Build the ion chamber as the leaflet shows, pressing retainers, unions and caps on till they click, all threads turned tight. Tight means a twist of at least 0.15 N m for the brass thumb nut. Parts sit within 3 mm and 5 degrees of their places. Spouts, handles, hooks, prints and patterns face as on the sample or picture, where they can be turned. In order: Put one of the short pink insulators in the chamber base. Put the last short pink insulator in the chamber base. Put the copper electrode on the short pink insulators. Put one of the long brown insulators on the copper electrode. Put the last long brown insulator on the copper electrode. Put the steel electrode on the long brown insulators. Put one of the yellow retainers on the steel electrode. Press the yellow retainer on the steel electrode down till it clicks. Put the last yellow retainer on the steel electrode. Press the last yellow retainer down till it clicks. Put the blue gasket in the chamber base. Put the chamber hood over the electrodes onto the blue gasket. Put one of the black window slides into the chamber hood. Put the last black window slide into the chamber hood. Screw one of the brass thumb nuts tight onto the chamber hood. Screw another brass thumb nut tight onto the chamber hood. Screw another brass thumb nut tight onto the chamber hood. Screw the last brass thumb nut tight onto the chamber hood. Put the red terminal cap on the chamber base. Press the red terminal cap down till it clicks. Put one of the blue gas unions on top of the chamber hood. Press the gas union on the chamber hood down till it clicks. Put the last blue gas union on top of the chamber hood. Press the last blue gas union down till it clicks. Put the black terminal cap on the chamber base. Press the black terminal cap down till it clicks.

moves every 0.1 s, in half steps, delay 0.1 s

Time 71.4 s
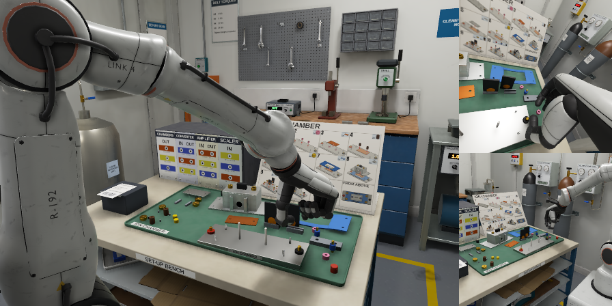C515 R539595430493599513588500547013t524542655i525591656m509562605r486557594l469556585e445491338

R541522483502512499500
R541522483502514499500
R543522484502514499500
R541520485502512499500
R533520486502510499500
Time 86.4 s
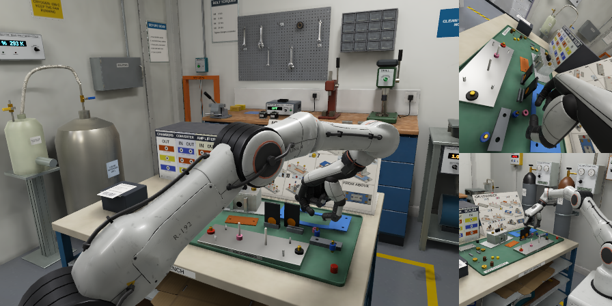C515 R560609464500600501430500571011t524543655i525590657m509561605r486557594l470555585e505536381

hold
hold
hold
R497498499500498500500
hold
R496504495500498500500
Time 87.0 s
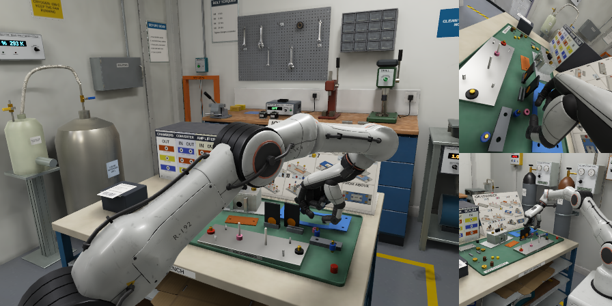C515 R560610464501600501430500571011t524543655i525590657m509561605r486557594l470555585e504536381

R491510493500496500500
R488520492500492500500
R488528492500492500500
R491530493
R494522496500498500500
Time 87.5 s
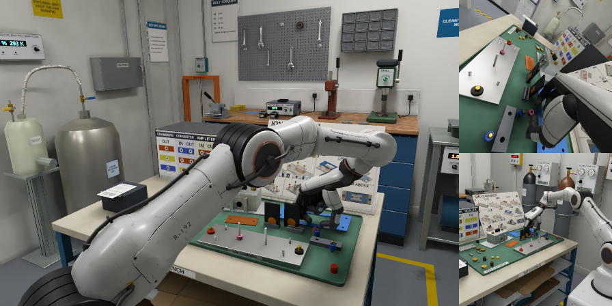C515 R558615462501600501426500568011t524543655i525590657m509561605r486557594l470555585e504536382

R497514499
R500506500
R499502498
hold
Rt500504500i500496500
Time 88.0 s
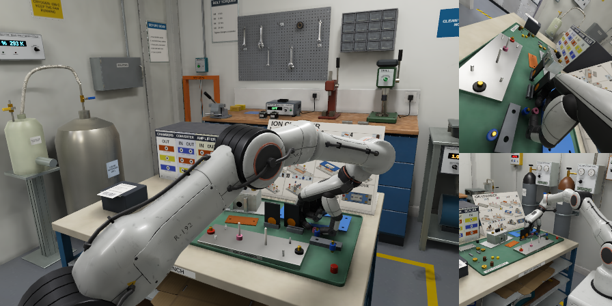C515 R558619462500600501426500567011t524543655i525590656m509561605r486557594l470555585e505537382

Rt500505500i500495500
hold
Rt500503500i500495500
Ri500495500
Rt500502500i500495500
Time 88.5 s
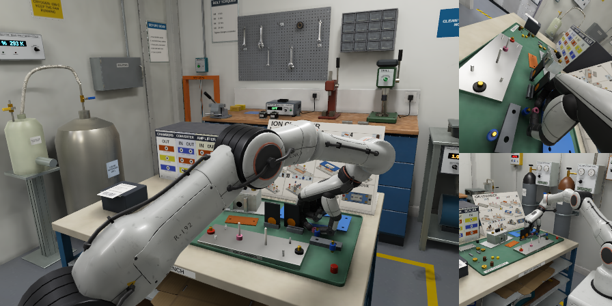C515 R557619462500600501426500567003t524549655i525585657m509561605r486557594l470555585e505537382

Rt500499499i500499499
Rt501501498i501498498m500500499r500500499l500501499
Rt501503498i501496498m500500495r500500496l501500496
Rl501501496
Rt500504499m500500495r500500496l501501496
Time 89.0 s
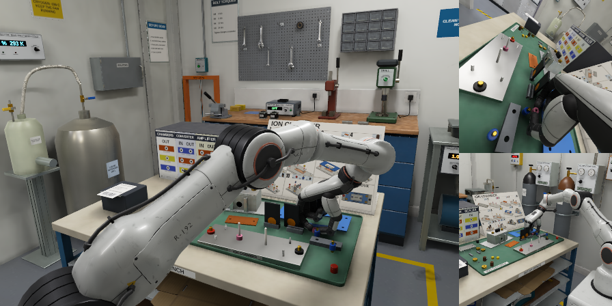C515 R558619462500600501426500567002t525549654i526583656m509561602r486557591l470556582e505537382

Rm500500496r500500496l501501496
Ri500496499m500500496r500500496
Rm500500496r500501496l500501497
Rt501504499m500500496r500501496l500501497
R497494499m500500496r500501496l500501497
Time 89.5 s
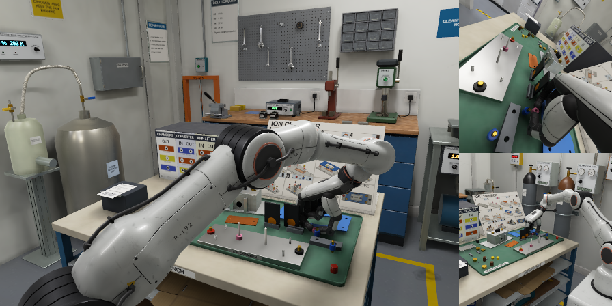C515 R558619462500600501426500567001t524549654i526582657m509562595r486558585l470557577e505537382

R497484499m500501496r499501496l500501497
R497468499
R498448501i501496498m500502498r499502498l500501498
R497430499
R491418495500502500500
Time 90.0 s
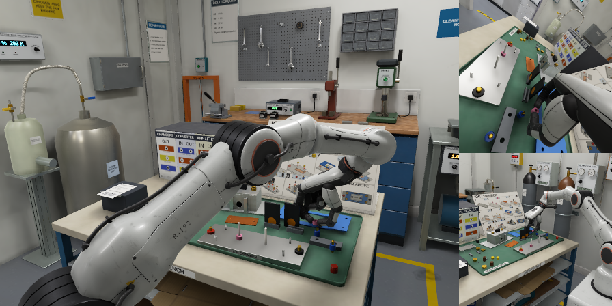C515 R557611462501600501426500567002t525549654i526582657m509563590r486559580l469559573e504535381

R483414490500508500500m500500499r500502499
R463426479498516501500
R447448470498522501500
R436472466500524500500
R433492463500526500500
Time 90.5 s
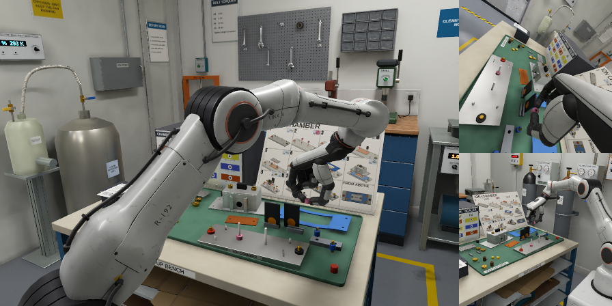C515 R549593457501600501435500576002t525549654i526582657m509564589r486561580l469559572e494519374

R427508459500530500500
R424514458500532500500
R421518455501532502500
R423520456501530502500
R437520463500526500500
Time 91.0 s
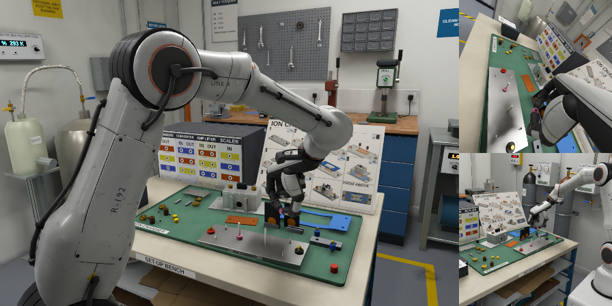C515 R529596446501600501460499592002t525549654i526582657m509564589r486561580l469559572e473500359

R449518471500520500500
R466512480500514500500
R479510487498508501500
R488506492
hold
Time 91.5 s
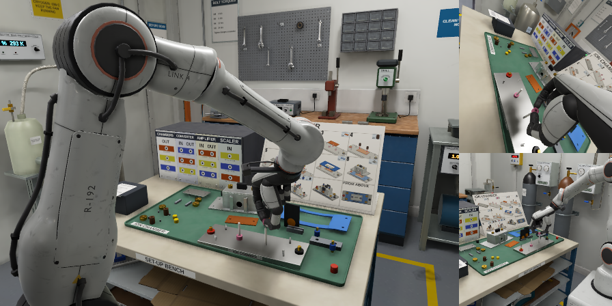C515 R519601441501600501474500597002t525549654i526582657m509564589r486561580l469559572e460494350

R497500499500500500500
hold
hold
hold
hold
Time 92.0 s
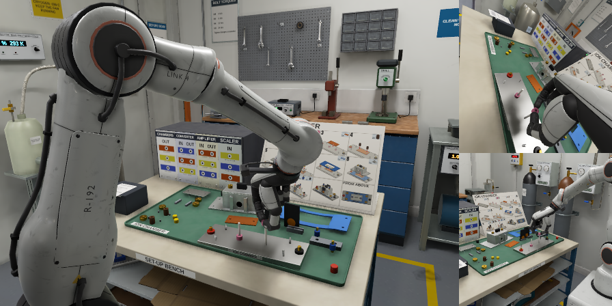C515 R518601441501600501474500597002t525549654i526582657m509564589r486561580l469559572e460494350

R501500497
R500504496
R500506496
R501506497
R501504497
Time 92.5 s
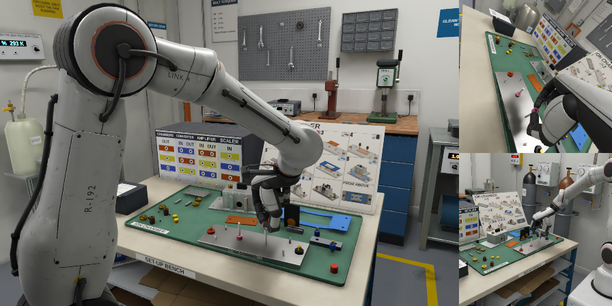C515 R519602440501600501474500597002t525549654i526582657m509564589r486561580l469559572e460494350

R499506498
R497506499
R498508501
R499508498
R499508498
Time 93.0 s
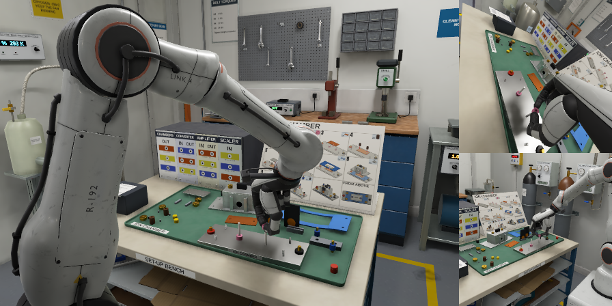C515 R519604440501600501474500597002t525549654i526582657m509564589r486561580l469559572e461494350

hold
hold
hold
R499510498
R499524498
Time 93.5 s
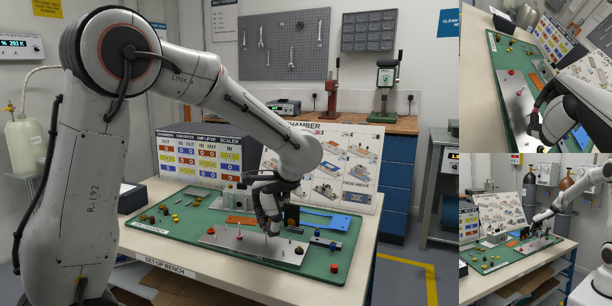C515 R519605440501600501474500597002t525549654i526582657m509564589r486561580l469559572e461494351

R499538498
R499542498
R499534498
R499520498t500503499i500497499
R499510498t500501500i500499500
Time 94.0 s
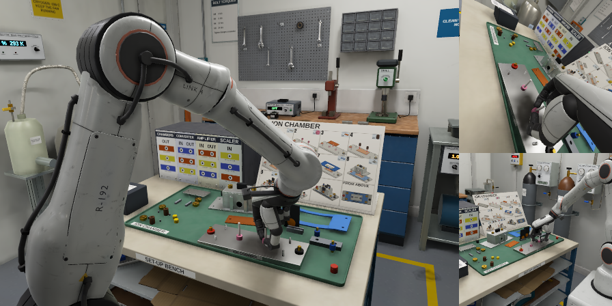C515 R519615440500600500474500597002t525549655i526582657m509564589r486561580l469559572e465496354

R499506498t500499500i500501500
Rt500499500i500501500
Rt500498500i500502500
Rt500497500i500503500
Rt500496500i499505500
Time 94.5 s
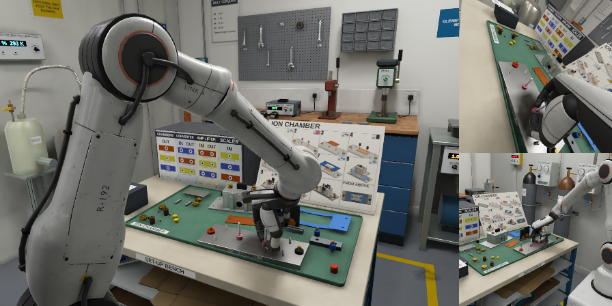C515 R519616440501600501474500597005t524547655i526584656m509564589r486561580l469559572e466496354

Rt500498499
R499496498t500499500
R499486498t500495500i499509500m500499507r500500504l500499502
R497472499500502500500t499488502i498513500m500497510r500499506l501497508
R498450501500504500500t497485506i497515506m500499512r500495507l501498506
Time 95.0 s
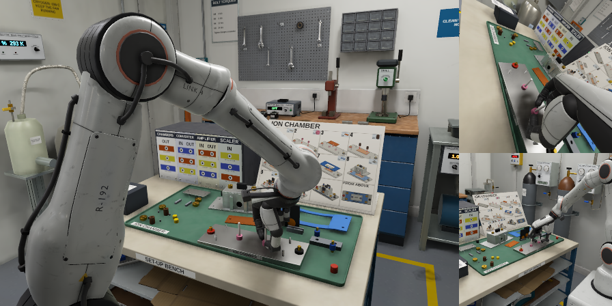C515 R519614440501600501474500597014t524542655i524593656m509563593r486561582l469558574e465496354

R498432505500508500500t495485514i497515517m500500509r500497508l502497505
R495428513500520500500t498486518i499511519m500501506r500500505l501498504
R490434524501532502500t501485514i500515513r500501505
R489448526500538500500t502487507i500513505r500500503l500500503
R489464526500538500500m500500501
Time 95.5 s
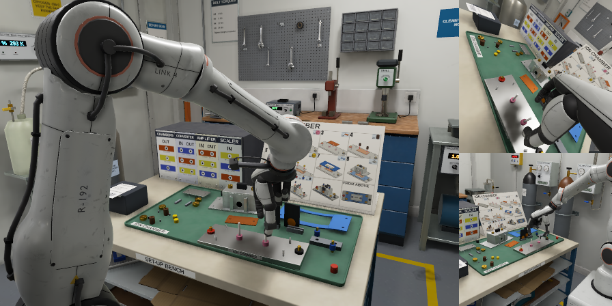C515 R517598444500600501493499600052t522517675i521618677m509562605r486558592l470554582e457493348

R489474526500538500500t502495501r500499502l500501502
R490482524500534500500t502496500
R491484521502532499500t499498500
R492488518501530497500
R491490519501528497500t498500500
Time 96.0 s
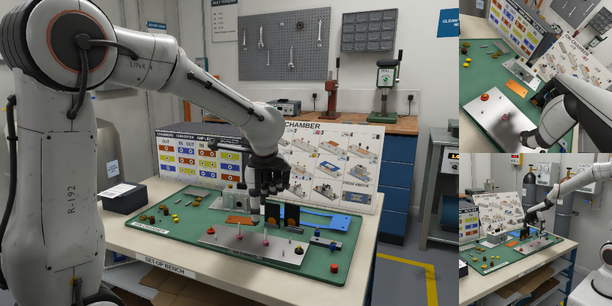C515 R515592450500600501526499597062t523509676i521624678m509562605r486557594l469555584e450492344

R492490518500526500500
R494490518500524500500
R493492516502524499500
R492494516502524499500
R493494516500524500500
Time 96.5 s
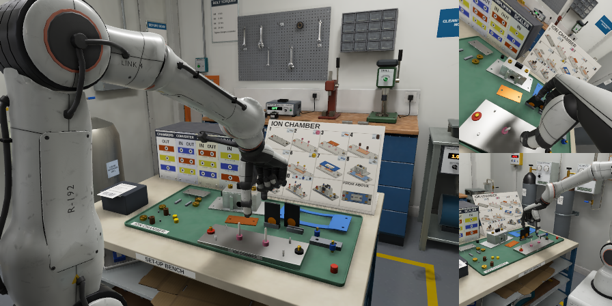C515 R513590455500600501548499588063t522509676i521624678m509562605r486557594l469555584e448491343

R494494518500524500500
R492496516500526500500
R492496516500528500500
R492496518500528500500
R492496523500532500500
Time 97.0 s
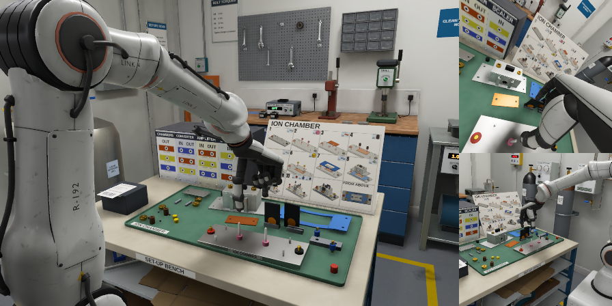C515 R511589460500600501568499573063t522509676i521624678m509562605r486557594l469555584e448492345

R491496525499538498500
R488496529499544498500
R487498531500548500500
R489500535500552500500
R487504538498554501500
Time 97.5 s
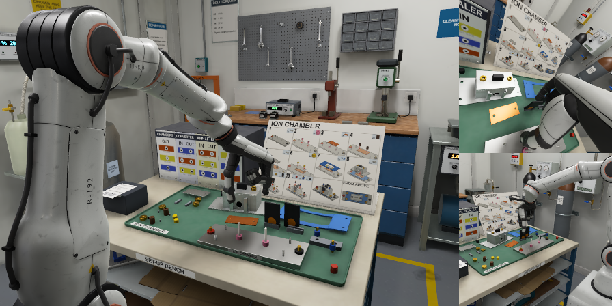C515 R509588468500600502591499541063t522509676i521624678m509562605r486557594l469555584e449493354

R485510537498554501500
R485514537498556501500
R485526537498556501500
R486538534498552501500
R490550524498538501500
